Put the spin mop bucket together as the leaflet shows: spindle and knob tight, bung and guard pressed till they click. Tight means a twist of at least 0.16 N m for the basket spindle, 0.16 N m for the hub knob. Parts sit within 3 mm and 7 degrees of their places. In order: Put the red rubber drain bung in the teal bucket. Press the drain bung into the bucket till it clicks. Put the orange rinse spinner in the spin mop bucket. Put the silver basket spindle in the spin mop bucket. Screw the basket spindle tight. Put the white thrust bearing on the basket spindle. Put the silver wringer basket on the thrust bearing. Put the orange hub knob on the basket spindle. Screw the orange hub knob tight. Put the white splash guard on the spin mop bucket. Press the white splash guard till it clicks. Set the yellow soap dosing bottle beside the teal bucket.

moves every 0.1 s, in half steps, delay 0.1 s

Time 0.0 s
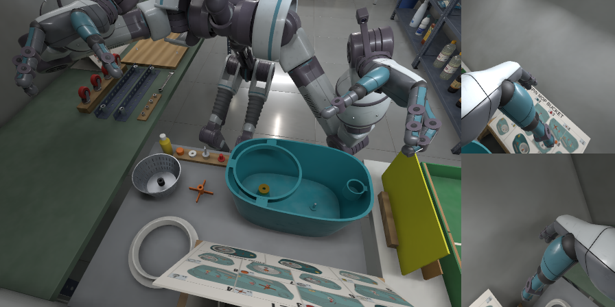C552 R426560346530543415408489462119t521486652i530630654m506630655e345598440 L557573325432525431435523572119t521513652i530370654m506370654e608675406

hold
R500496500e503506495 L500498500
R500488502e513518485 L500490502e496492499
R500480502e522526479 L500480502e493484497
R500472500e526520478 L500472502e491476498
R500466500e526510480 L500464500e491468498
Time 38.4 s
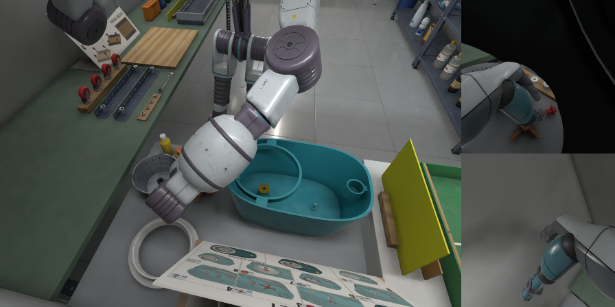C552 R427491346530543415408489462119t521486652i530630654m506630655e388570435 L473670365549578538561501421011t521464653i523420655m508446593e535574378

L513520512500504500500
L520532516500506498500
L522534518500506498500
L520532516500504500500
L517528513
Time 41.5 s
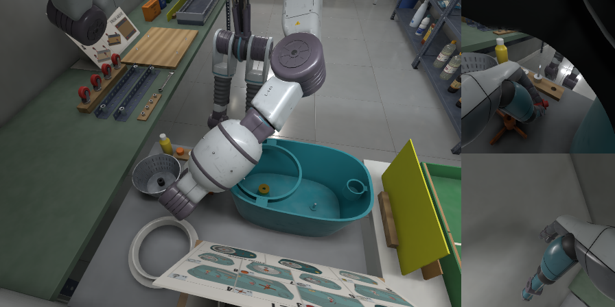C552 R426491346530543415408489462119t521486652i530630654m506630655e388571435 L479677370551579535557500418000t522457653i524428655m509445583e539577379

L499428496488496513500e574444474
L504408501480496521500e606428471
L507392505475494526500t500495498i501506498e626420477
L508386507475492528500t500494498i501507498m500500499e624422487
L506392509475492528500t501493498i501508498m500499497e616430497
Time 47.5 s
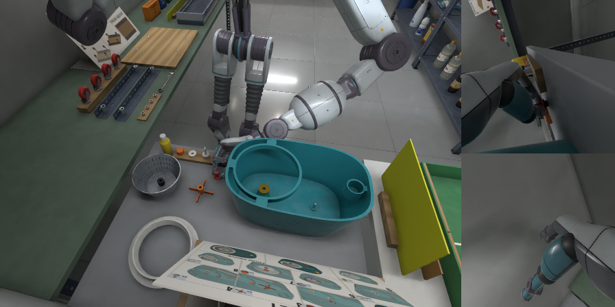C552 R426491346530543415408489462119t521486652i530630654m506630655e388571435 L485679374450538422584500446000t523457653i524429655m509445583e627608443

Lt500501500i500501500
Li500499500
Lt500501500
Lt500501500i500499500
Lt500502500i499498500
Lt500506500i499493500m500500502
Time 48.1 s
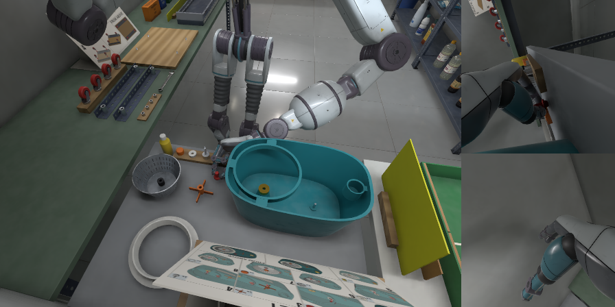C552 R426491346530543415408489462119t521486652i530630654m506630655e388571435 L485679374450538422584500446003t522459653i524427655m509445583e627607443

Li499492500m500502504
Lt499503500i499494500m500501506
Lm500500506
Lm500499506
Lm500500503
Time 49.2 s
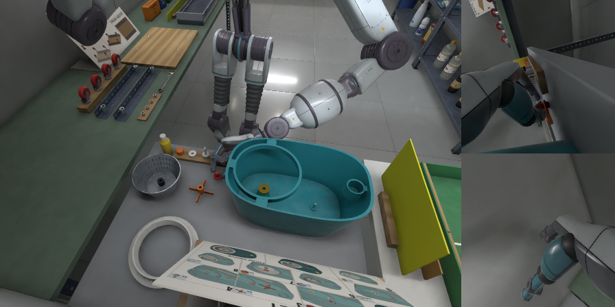C552 R426491345530543415408489462119t521486652i530630654m506630655e388571435 L488677378450538422584500446011t522464653i523419655m509446592e630606446

L519450531
L510428518
L503410503
L500400498
L500398500
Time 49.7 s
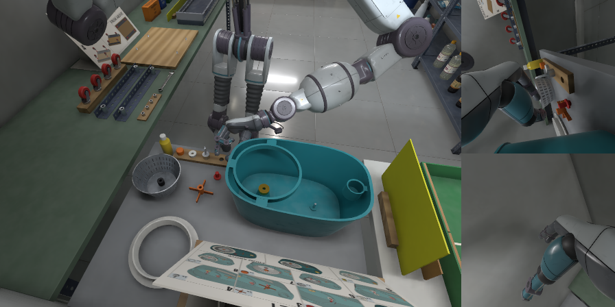C552 R426491346530543415408489462119t521486652i530630654m506630655e388571435 L490657382451538422585500447011t522464653i523419655m509446592e639594443

L500400502
L500406500
L500424498
L500446500
L500472500
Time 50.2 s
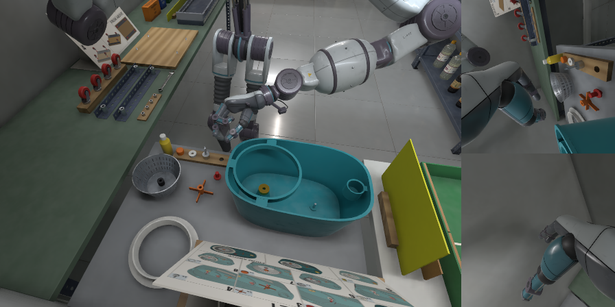C552 R426491346530543415408489462119t521486652i530630654m506630655e388571435 L490635382450538422584500446011t522464653i523419655m509446592e644579434

hold
L500498500
hold
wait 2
Lt500502500i500498500m500500501
Lt499512502i500486503m499499512
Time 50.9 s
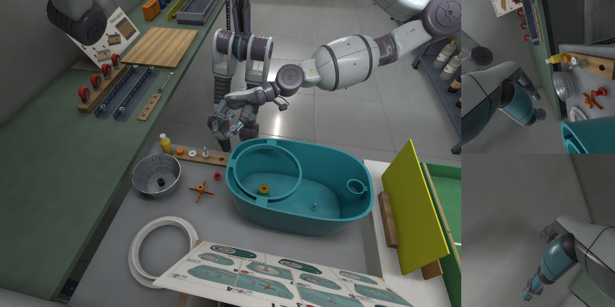C552 R426491346530543415408489462119t521486652i530630654m506630655e388571435 L491634382450538422584500446011t522464653i523419655m509446592e644578434

Lt499529503i504469503m498482542
Lt500540500i508460499m496449557
Lt501537496i508467496m500432546
Li507481496m502450521
Li504492498m503471502
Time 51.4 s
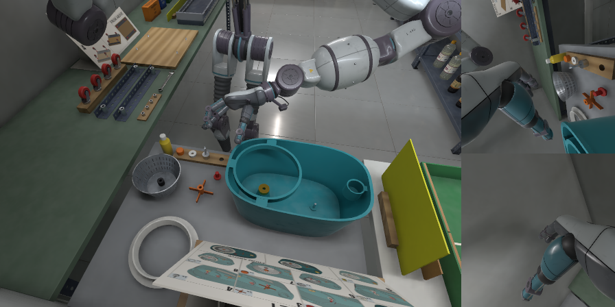C552 R426491346530543415408489462119t521486652i530630654m506630655e388571435 L490634382450538422584500446112t521510653i531372654m507383655e644578434

Lm502487499
Lm501491499
hold
Lt500496501m500501500
L500500498502500500500t500492501i500504501m500505500
L501500496503498497500t500490501i500507501m500508500
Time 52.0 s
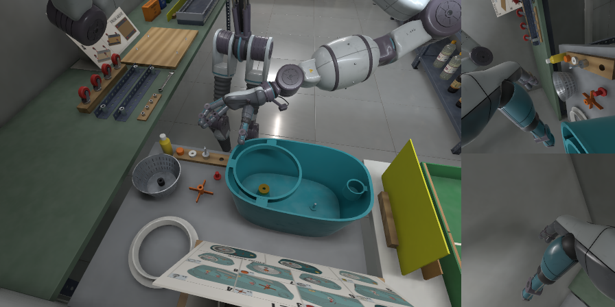C552 R426491346530543415408489462119t521486652i530630654m506630655e388571435 L491634382450538422584500446119t522511653i534371654m509371654e644578434

L501498496505498497500t500489500i500510500m500510500
L500498498505498497500t500490500i500510500m500511500
L500498498505498497500t500489500i500510500m500511500
L498498498505498497500t499489500i500510500m500511500
L498498498505498497500t500489500i500510500m500511500
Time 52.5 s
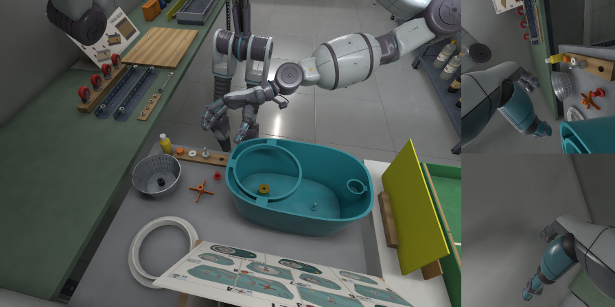C552 R426491346530543415408489462119t521486652i530630654m506630655e388571435 L491634381453543423585500448087t522494653i533386655m509387654e644575430

L498500498505498497500t500489500i500510500m500511500
L500500498505498497500t500489500i500511500m500511500
L500498498505498497500t500490500i500511500m500511500
L498498498505498497500t500492500i500511500m500511500
L498498498505498497500t500492500i500511500m500511500
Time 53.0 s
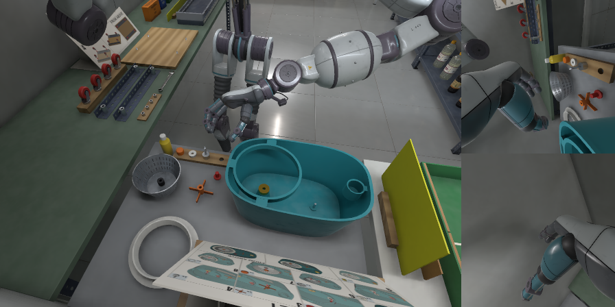C552 R426491346530543415408489462119t521486652i530630654m506630655e388571435 L490634381456548424586500450054t521478653i533403655m509404654e643572426

L498498498505498497500t500492500i500511500m500511500
L498498498505498497500t500491500i500511500m500511500
L498498498505498497500t500490500i500506500m500505500
L500498498505498497500t500497500i500506500m500505500
L500498498505498497500t500497500m500503500
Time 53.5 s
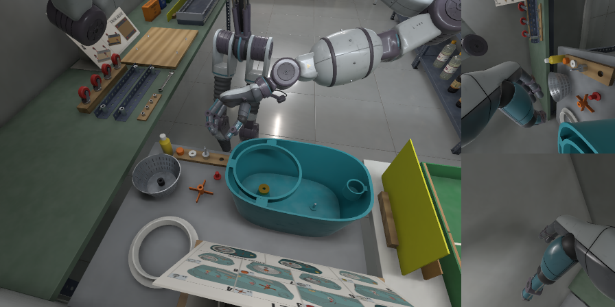C552 R426491346530543415408489462119t521486652i530630654m506630655e388571435 L490633380459552426587500451027t522465653i533418655m509419655e641570423

L498498498505498497500i500502500m500501500
L498498498505496497500t500495499i500503499m500503499
L498500498505496495500t500498500i500501500m500501500
L498498498505498497500t500498499i500502499m500502499
L497498497505498497500t500495499i500503499m500502499
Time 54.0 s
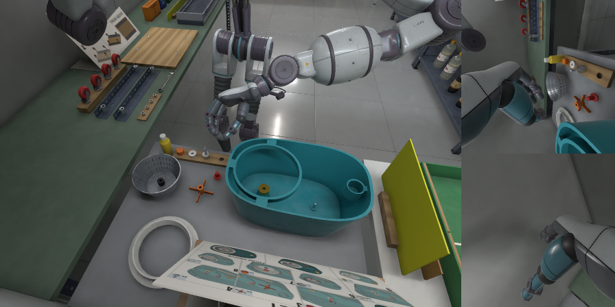C552 R426491346530543415408489462119t521486652i530630654m506630655e388571435 L489633380463557427589499454020t522462653i533422655m509422654e640569420

L498498498505498497500t499500500i500499500m500499500
L498500498505498497500t500501501i500498501
L500498498505498497500
L500498498505498497500
L498498498505498497500
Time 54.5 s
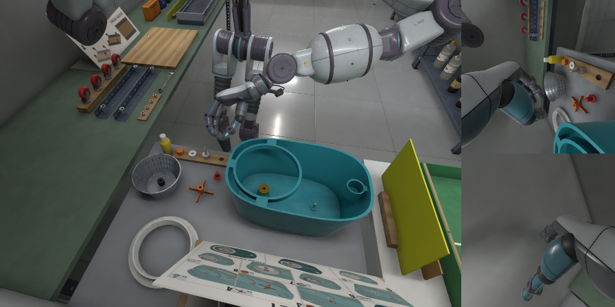C552 R426491346530543415408489462119t521486652i530630654m506630655e388571435 L489633380465562429590499455020t521462653i533422655m509422654e639568418

L497500497505498497500
L497500497505498497500
L498498498505498497500
L498498498505498497500
L500498498505496497500
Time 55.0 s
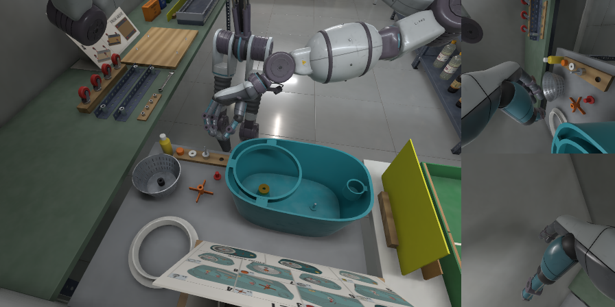C552 R426491346530543415408489462119t521486652i530630654m506630655e388571435 L489633379469566432590499457020t522462653i533422655m509422654e637567415

L500498498505496497500
L498498498505498495500
hold
hold
hold
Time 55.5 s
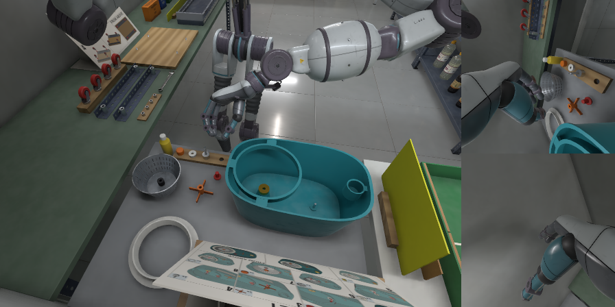C552 R426491346530543415408489462119t521486652i530630654m506630655e388571435 L488633379472569434591497459020t522462653i533422655m509422654e636567414

hold
L500500500502498500500
L498500498505496497500
L496500499505496497500
L496500499505498497500
L498500498505498497500
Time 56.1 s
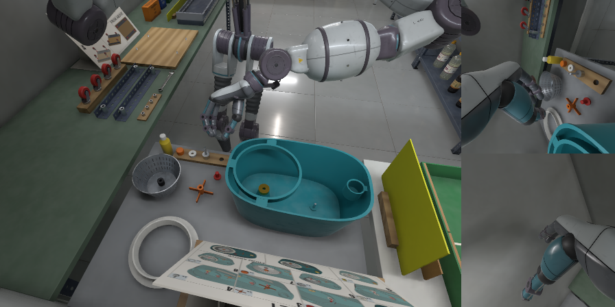C552 R426491346530543415408489462119t521486652i530630654m506630655e388571435 L488633379474571435592497461020t522462653i533422655m509422654e635567413

L498498498505498497500
L500498498505498497500
L500498498505498497500
L497498497505498497500
L497498497505498497500
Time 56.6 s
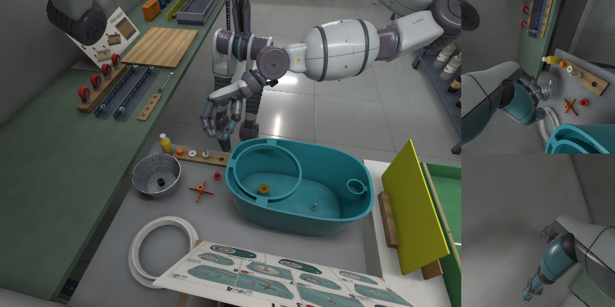C552 R426491346530543415408489462119t521486652i530630654m506630655e388571435 L488633378478576439592496462020t522462653i533422655m509422654e633567410

L498500498505496497500
L498500498505496497500
L498498498505498497500
L500498498505498497500
L498498498503498497500
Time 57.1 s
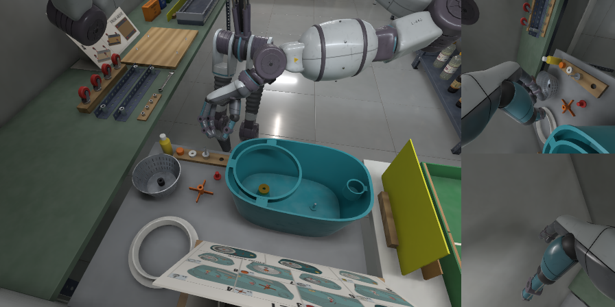C552 R426491346530543415408489462119t521486652i530630654m506630655e388571435 L487633378481579441593495464020t522462653i533422655m509422654e631567409

L497500497505498497500
L497498497505498497500
L499498496505498497500
L500498498505498497500
L498500498505496495500
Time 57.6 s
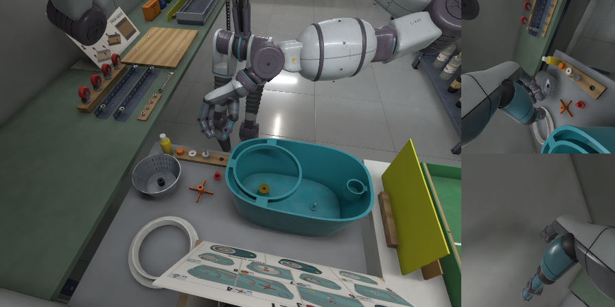C552 R426491346530543415408489462119t521486652i530630654m506630655e388571435 L487632377485582445594494466020t522462653i533422655m509422654e629566406

L498500498505496495500
L497498497505498497500
L497498497505498497500
L498498498505498497500
L498498498505498497500
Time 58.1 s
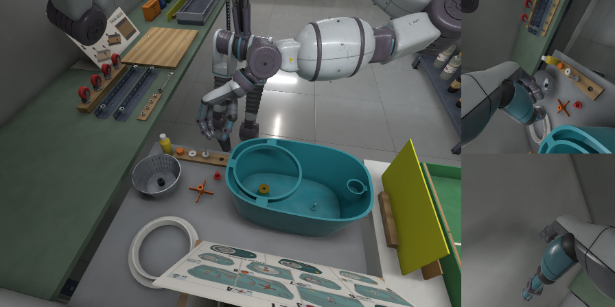C552 R426491346530543415408489462119t521486652i530630654m506630655e388571435 L487632377489585449594493468020t522462653i533422655m509422654e627567405

L499498496503498497500
L497500497503498497500
L498500498505498497500
L500500498505496497500
L499498496505496497500
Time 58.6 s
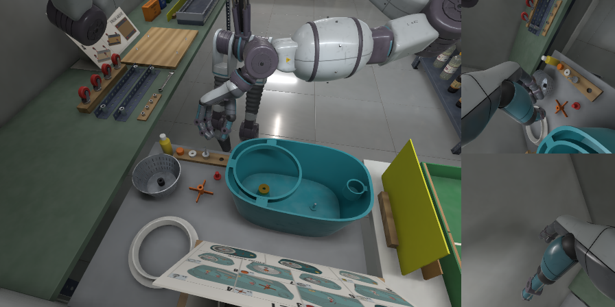C552 R426491346530543415408489462119t521486652i530630654m506630655e388571435 L486632377492587452595491469020t522462653i533422655m509422654e625567403

L497498497505498497500
L498498498505498497500
hold
hold
L500500500
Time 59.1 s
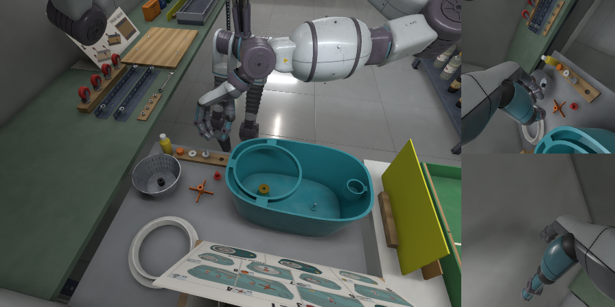C552 R426491346530543415408489462119t521486652i530630654m506630655e388571435 L486632376496590456595490471020t522462653i533422655m509422654e624567401

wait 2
L498500500502500498500
L498500498503500497500
L497498497505498497500
L497498497505498497500
L497498497505498497500
L498500498505498497500
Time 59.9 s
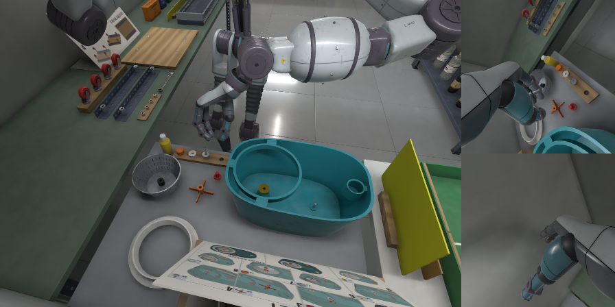C552 R426491346530543415408489462119t521486652i530630654m506630655e388571435 L485632376498591459595489471020t522462653i533422655m509422654e621567399

L498500498505498497500
L498500498505498497500
L499498496505498497500
L499498496505496497500
L499500496505496497500
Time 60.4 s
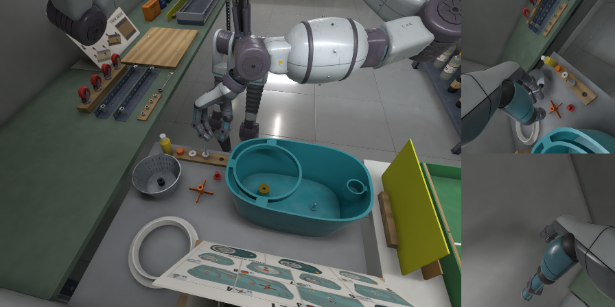C552 R426491346530543415408489462119t521486652i530630654m506630655e388571435 L485632375501593463595488472020t522462653i533422655m509422654e620567398

L498500498505498497500
L498498498505498495500
L498498498505498495500
L498500498505498497500
L497500497505498497500
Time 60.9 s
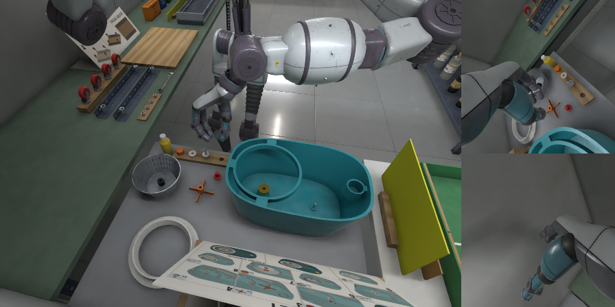C552 R426491346530543415408489462119t521486652i530630654m506630655e388571435 L485631375506595468596486474020t522462653i533422655m509422654e617567396

L499500496503498497500
L499498496503498497500
L498498498505498497500
L498498498505496497500
L497500497505496497500
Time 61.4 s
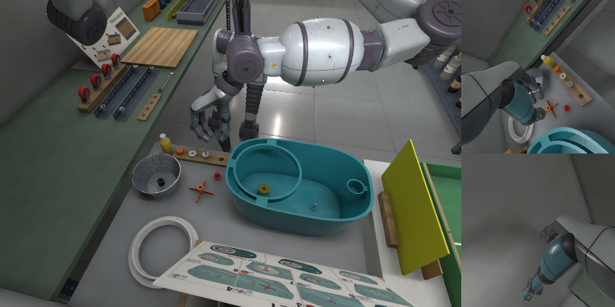C552 R426491346530543415408489462119t521486652i530630654m506630655e388571435 L485631374509596473596484475020t522462653i533422655m509422654e614567394

L497500497505498497500
L498500498505498497500
L500500498505498497500
L500500498505498497500
L497500497505498497500
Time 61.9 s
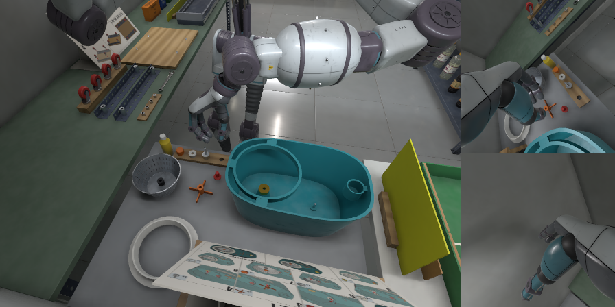C552 R426491346530543415408489462119t521486652i530630654m506630655e388571435 L484631374512597478596482477020t522462653i533422655m509422654e612567393

L497500497505498497500
L497498497505498497500
L498498498503496495500
L498500498503496495500
L498500498505498497500
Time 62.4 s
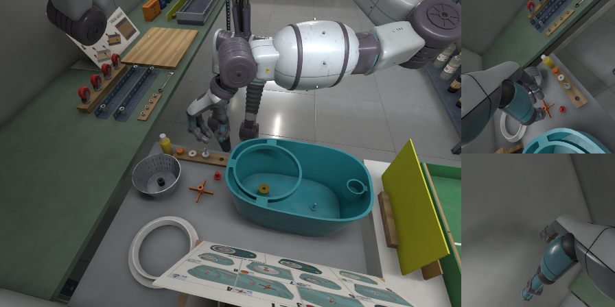C552 R426491346530543415408489462119t521486652i530630654m506630655e388571435 L484631373516597482596480478020t522462653i533422655m509422654e610567391

L499500496505498497500
L499500496505498497500
L500500498505498497500
hold
hold
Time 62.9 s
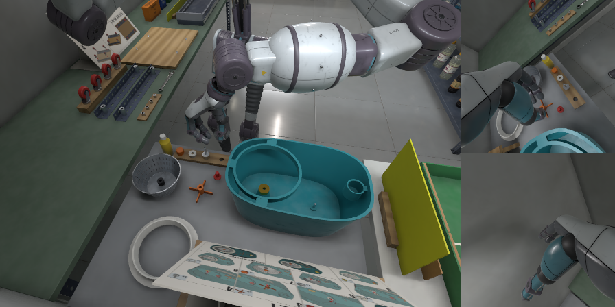C552 R426491346530543415408489462119t521486652i530630654m506630655e388571435 L484631373519597487595478479020t522462653i533422655m509422654e608568390

hold
L500520498e498502500
L502544498e498510502
L502566500e498522509
L502578500e497530513
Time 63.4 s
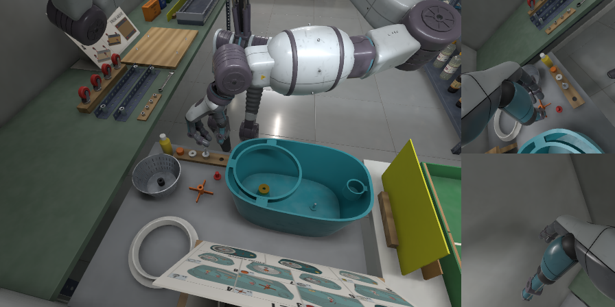C552 R426491346530543415408489462119t521486652i530630654m506630655e388571435 L484637373519597488595478479020t522462653i533422655m509422654e607570391

L503580497e497530513
L504578499e496528511
L504562499
L502542500
L500522500
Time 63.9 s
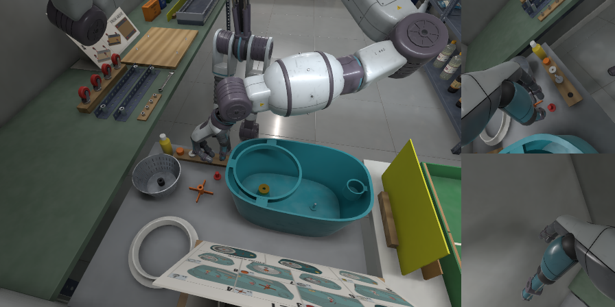C552 R426491346530543415408489462119t521486652i530630654m506630655e388570435 L485656372520597488595478479020t522462653i533422655m509422654e606576393

hold
L500500500
hold
L500504500500498500500
L499526496
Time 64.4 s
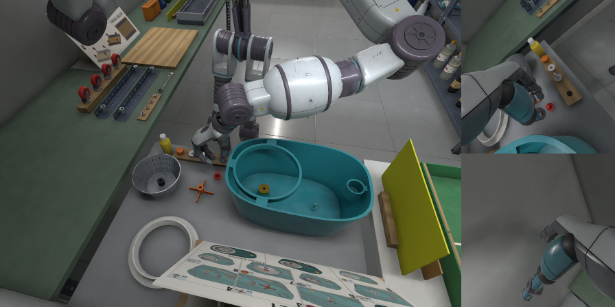C552 R426491346530543415408489462119t521486652i530630654m506630655e388571435 L485658373519597487595478479020t522462653i533422655m509422654e606577394

L499552494
L499566494500500502500
L499564494
L499556496
L498544498
